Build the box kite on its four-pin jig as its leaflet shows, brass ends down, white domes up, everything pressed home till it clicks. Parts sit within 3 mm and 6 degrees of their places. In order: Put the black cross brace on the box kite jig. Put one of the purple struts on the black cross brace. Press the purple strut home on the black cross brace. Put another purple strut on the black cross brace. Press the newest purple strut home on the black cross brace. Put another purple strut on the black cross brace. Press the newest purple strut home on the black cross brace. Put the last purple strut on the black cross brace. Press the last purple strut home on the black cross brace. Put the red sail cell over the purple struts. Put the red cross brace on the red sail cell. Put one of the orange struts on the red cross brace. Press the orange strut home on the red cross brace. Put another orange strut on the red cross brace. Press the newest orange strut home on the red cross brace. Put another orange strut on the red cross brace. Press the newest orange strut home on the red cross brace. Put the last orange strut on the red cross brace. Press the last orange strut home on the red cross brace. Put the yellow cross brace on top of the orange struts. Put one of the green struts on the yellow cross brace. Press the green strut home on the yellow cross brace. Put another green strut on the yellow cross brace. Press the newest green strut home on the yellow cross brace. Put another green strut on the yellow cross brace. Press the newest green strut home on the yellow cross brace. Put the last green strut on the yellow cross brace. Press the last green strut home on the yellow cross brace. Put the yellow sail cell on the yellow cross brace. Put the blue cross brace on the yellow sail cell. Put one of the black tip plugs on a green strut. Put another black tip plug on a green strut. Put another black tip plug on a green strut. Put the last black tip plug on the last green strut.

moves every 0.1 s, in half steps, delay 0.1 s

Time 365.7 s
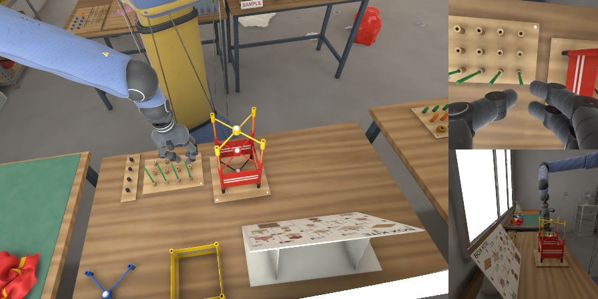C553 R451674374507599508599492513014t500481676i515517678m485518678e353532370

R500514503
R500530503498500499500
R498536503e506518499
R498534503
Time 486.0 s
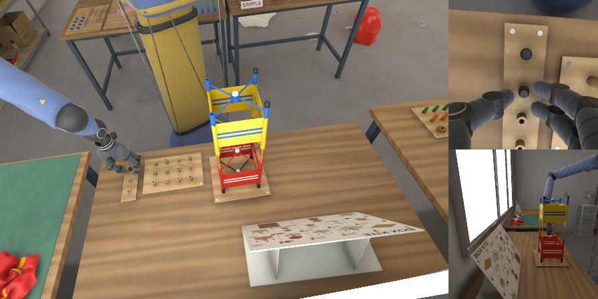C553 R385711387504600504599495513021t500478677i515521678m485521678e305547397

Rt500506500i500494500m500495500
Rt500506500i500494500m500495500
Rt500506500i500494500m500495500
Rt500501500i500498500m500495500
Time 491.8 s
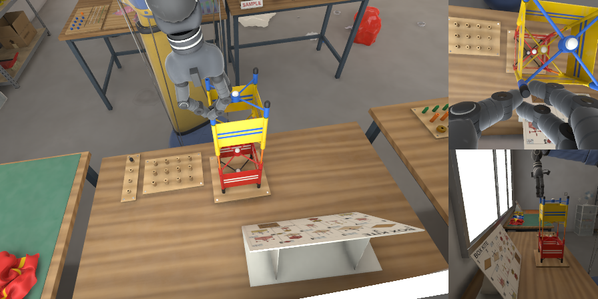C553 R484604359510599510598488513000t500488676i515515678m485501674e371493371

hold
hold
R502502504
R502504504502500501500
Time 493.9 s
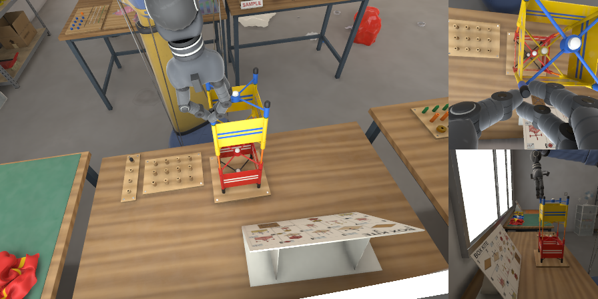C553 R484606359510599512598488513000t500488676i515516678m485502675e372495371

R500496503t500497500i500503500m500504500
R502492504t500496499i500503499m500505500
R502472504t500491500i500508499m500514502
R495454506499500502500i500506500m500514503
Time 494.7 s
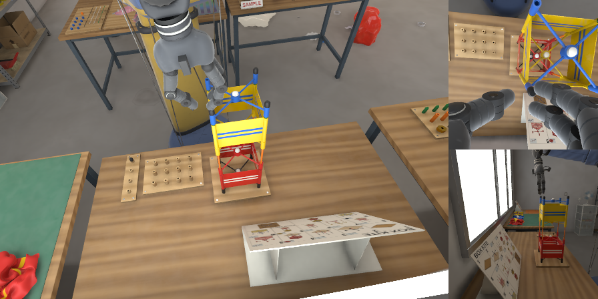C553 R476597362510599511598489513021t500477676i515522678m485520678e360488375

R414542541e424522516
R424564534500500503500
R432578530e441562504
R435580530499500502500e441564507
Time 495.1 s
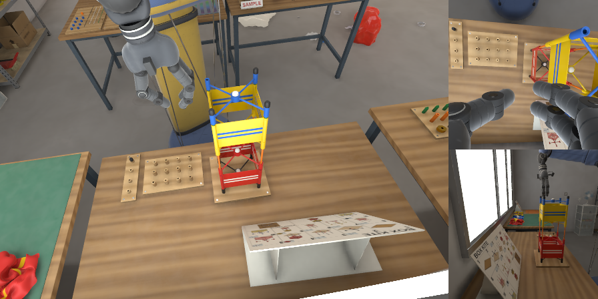C553 R457607370509599510599490513022t500477676i515522678m485521678e345495377

R434580532e442554512
R433578533499500502500
R433578533
R435578533499500502500
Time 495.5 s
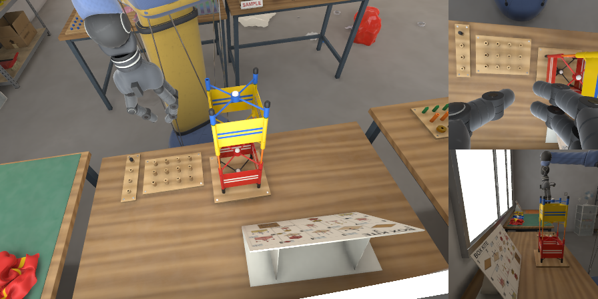C553 R443625376508599510599491513022t500477676i515522678m485521678e333506380

R435580530e452546518
R434580532497500500500e449544523
R434580532497500500500e450546524
R434580532e449544526
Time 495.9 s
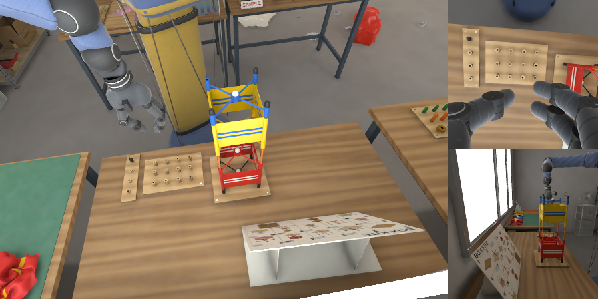C553 R428643382507599509599492513022t500477676i515522678m485521678e323516384

R434578532497500500500
R432578530496500502500
R432578530
R435578530
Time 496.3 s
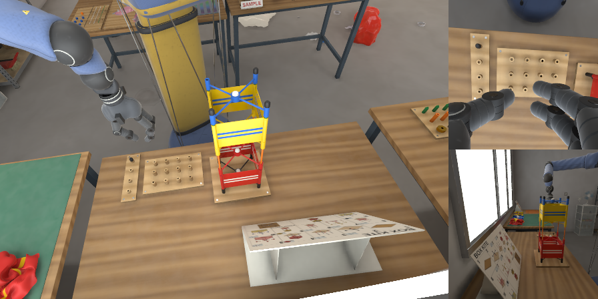C553 R414661388506600507599493513022t500477676i515522678m485521678e313525390

R435580530499502502500e459536529
R434580532e462532529
R434578532497500500500e462530531
R432578530e461530533
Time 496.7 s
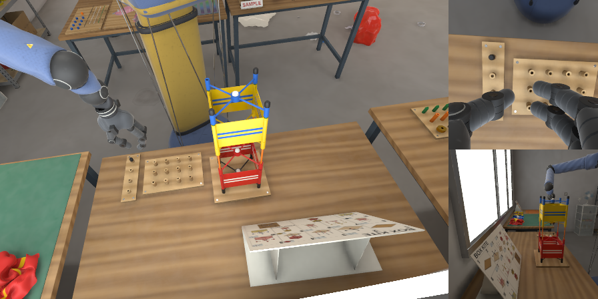C553 R399679394505600507599494513022t500477676i515522678m485521678e306532395

R434576529497500500500e466528529
R439574528497500500500e476528524
R457560522497500500500e479528519
R477542513e487524513
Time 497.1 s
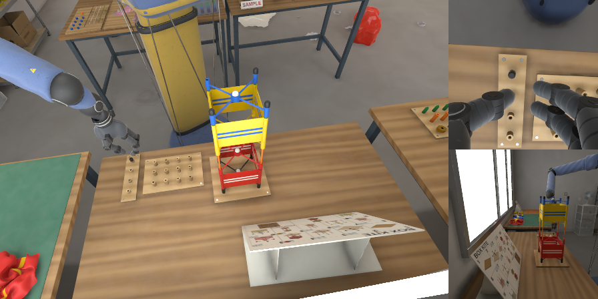C553 R385696399504600506599495513022t500477676i515522678m485521678e301538399

R492522507e494518508
R498506503
hold
hold
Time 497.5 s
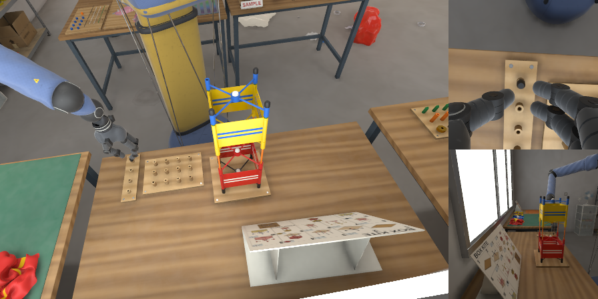C553 R384701400504600505599495513022t500477676i515522678m485521678e300540400

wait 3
R502496501
hold
R500496503
hold
hold
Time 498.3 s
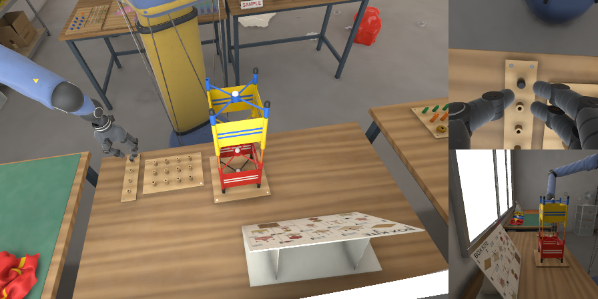C553 R384700400505600505599495513022t500477676i515522678m485521678e300540401

R500512500e500510500
R498528499499500502500e503526500
R498534499e506532499
R500532500e502528501
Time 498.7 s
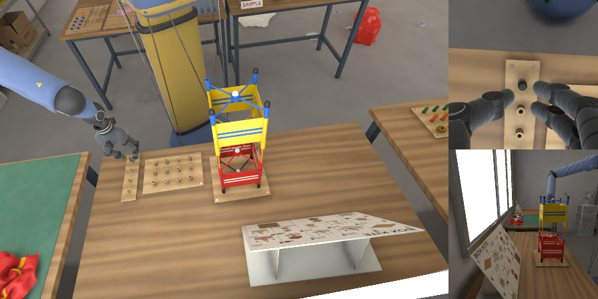C553 R383706400504600505599496513022t500477676i515522678m485521678e301544400

R502528501e500524503
R500522503e502518501
R500512503e502512501
Re498506503
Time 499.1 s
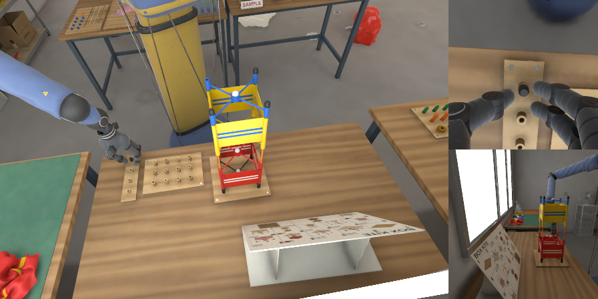C553 R383711399504600505599496513022t500477676i515522678m485521678e302548400

hold
hold
Rt500504500i500497500m500496500
Rt500505500i500496500
Ri500496500m500495500
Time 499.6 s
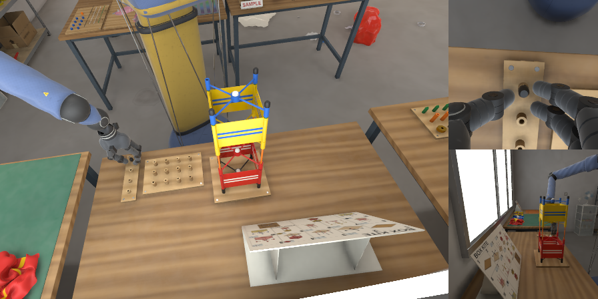C553 R383711399504600504599496513019t500479676i515521678m485519678e302548400

Rt500505500i500496500m500495500
Rt500505500i500496500m500495500
Ri500496500m500495500
Rt500502500i500499500m500495500
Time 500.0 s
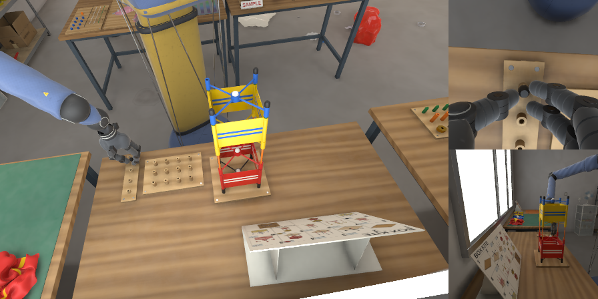C553 R383711399504600504599496513007t500485677i515516678m485513678e302548400

R503494502t500499500i500501500m500495500
R503478502m500495500
R503460502t500505499i500496499m500498499
R517440501t500510497i500492498m500496498
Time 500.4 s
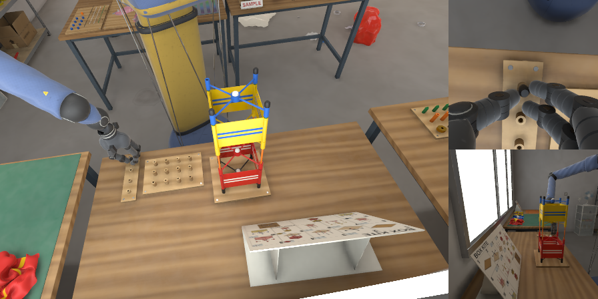C553 R383708399504600504599495513006t500484677i515517678m485508678e300547401

R537424501501500498500t500513495i500489497m500494497
R555416498t500510495i500489496e509476489
R562414499t500510496i500487495m500496498
R567414497
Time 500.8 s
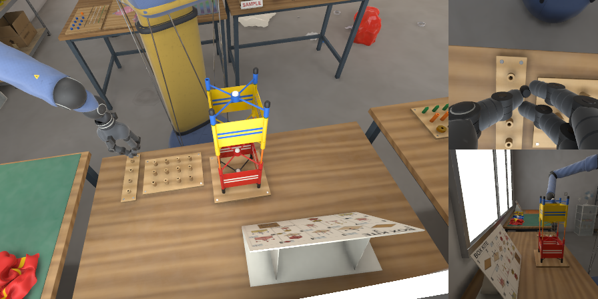C553 R392692399505600504599494513000t500489676i515517679m485503676e300542400

R567414500503500500500
R567414500t500509496
R568414498
R568414498e543474465
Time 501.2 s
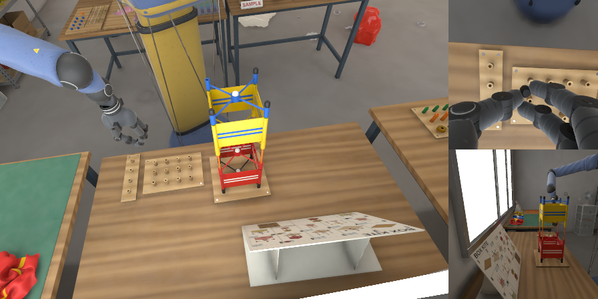C553 R406674398506600505599493513000t500489676i515517679m485503675e306538395

R568414498503500500500e545470466
R568412498e542472470
R568414498e543470468
R567414500
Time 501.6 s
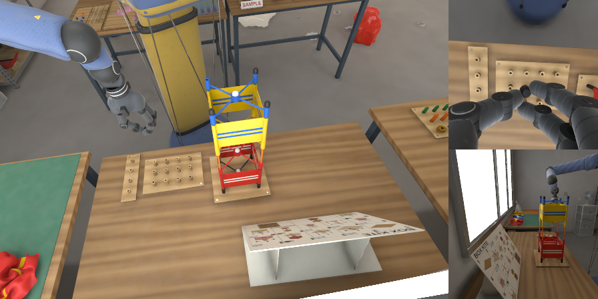C553 R420656397506600506599493513000t500489676i515517679m485503675e316532388

R567414500
R568412498503500500500
R568414498
R567414500e551460474
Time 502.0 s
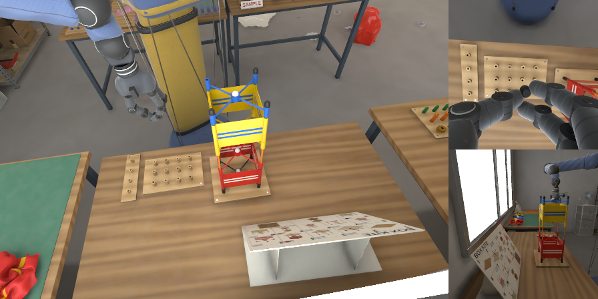C553 R434638396507600507599492513000t500489676i515517679m485503675e327524381

R566414501e550454476
R567414500501500498500e546454481
R565414498e549458483
R565414498e554456484
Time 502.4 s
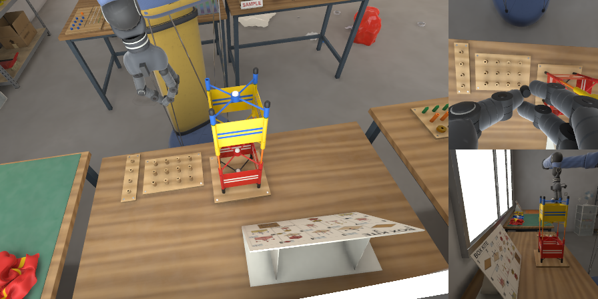C553 R448620395508599507599491513000t500489676i515517679m485503675e339514376

R568416498503500500500e552456486
R574422497e558458485
R580432500e564456484
R588448499501500498500e576436491
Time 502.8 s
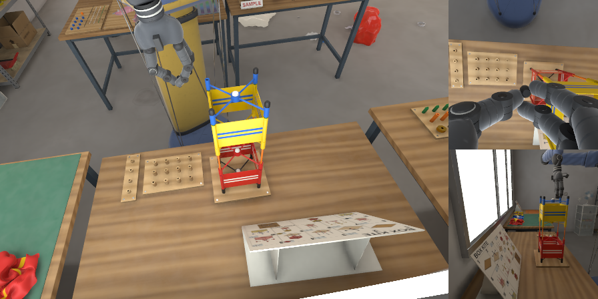C553 R463603395508599509599491513000t500489676i515517679m485503675e354503373

R589466497e578418498
R567492500e562432503
R539510503e533458503
R514512501t500508496i500486494e509484502
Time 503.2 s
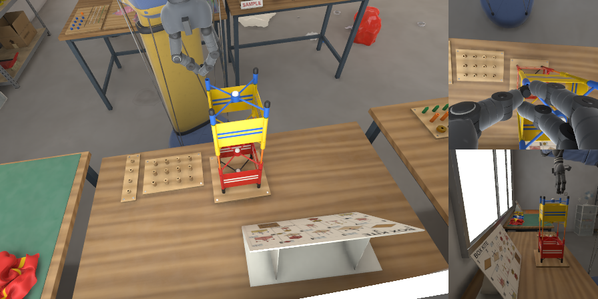C553 R480598394508599509599491513000t500489676i515517679m485503675e369489373

hold
hold
hold
hold
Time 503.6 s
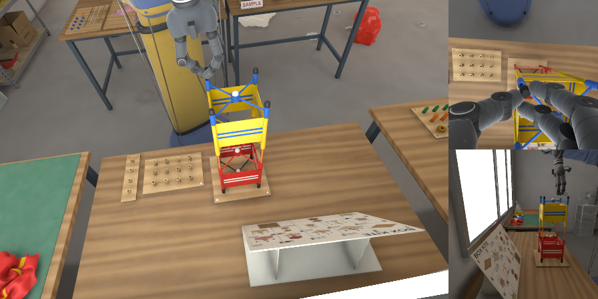C553 R480600393509599510599490513000t500488676i515516678m485503675e369488373

hold
hold
R501498506
hold
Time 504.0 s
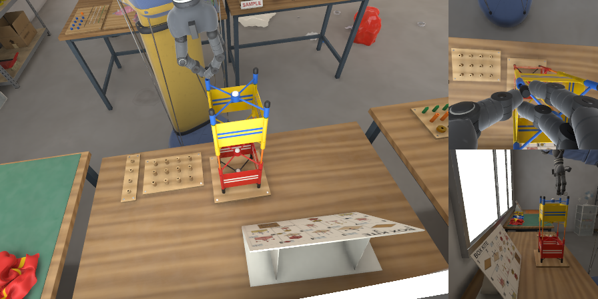C553 R481600394509599509599490513000t500488676i515516678m485503675e369488373

R502498504
hold
hold
R499500504498500499500t500513495i500483494m500495498
R498504503498500496500t500514494i500482493m500494497
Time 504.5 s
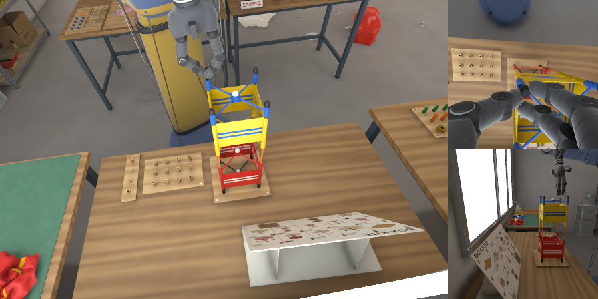C553 R481600394509599509599490513000t500488676i515516678m485503675e369488373

R498506503498500496500
R496506502498500496500
R498506503498500496500
R498506503
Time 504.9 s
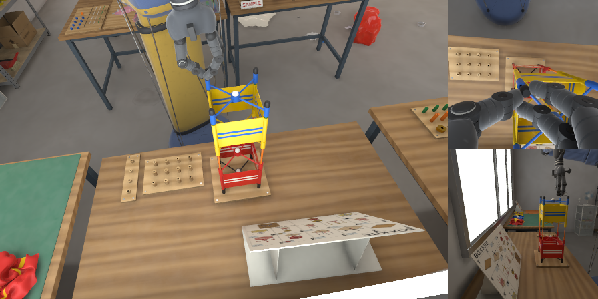C553 R480602394512599508598487513000t500489676i515516678m485501674e366490373

R499506504
R502506504
R502506504
R502506504
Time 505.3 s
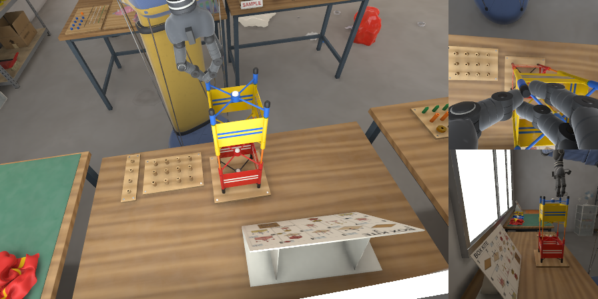C553 R480603394512599508598487513000t500489676i515516678m485501674e366491372

hold
R500502503
hold
hold
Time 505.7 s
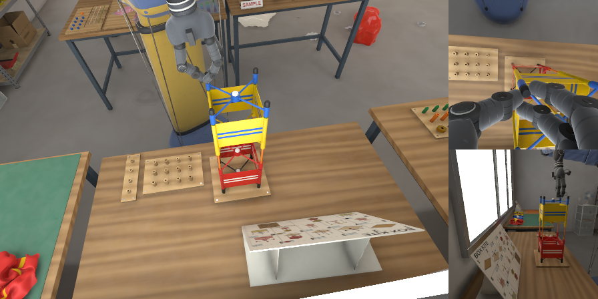C553 R479604394512599508598487513000t500489676i515516678m485501674e366492372

hold
R502502504498500499500
R500504503500500497500
R499506504498500496500
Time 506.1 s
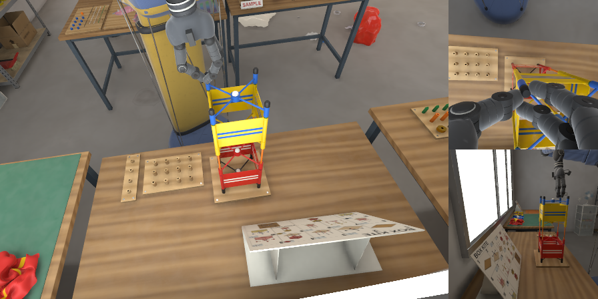C553 R480604394513599508598486513000t500489676i515516678m485501674e365492372

R499506504498500496500
R499506504
R500508503498500499500
hold
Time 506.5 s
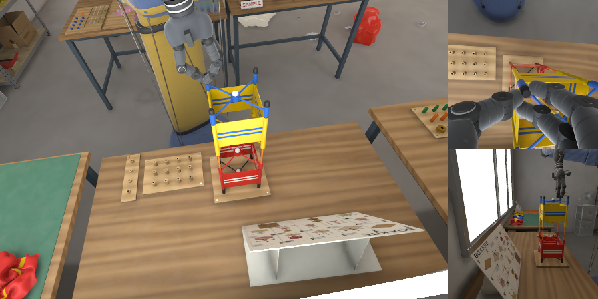C553 R479605394515599507598484513000t500489676i515516678m485501674e363493373

hold
R502508504500500500500i500481492
hold
hold
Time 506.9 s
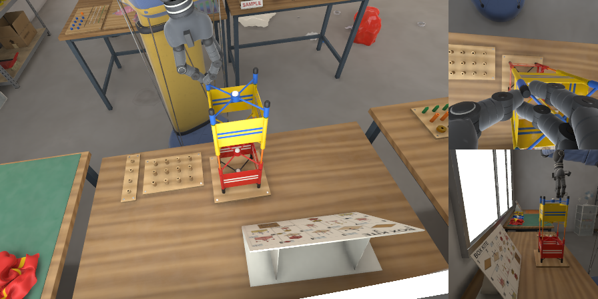C553 R479605394516599507598483513000t500489676i515516678m485501674e363494372

R502506504
hold
hold
R500498503t500509496i500485494m500497498
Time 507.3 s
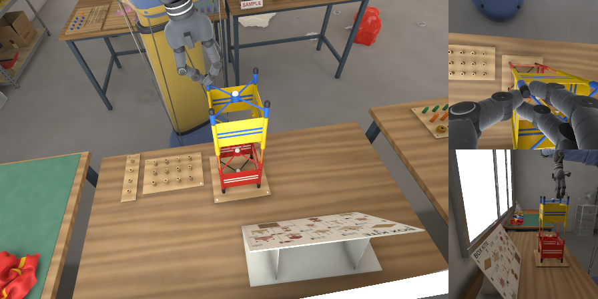C553 R479606394516599507598484513000t500489676i515516678m485501674e363494372

R500500503t500503499i500495499m500499500
R502500504t500499500i500501500m500501500
R501498506t500498500i500502500m500502500
R499498504t500497500i500503500m500504500
R500492503t500496500i500504500m500505500
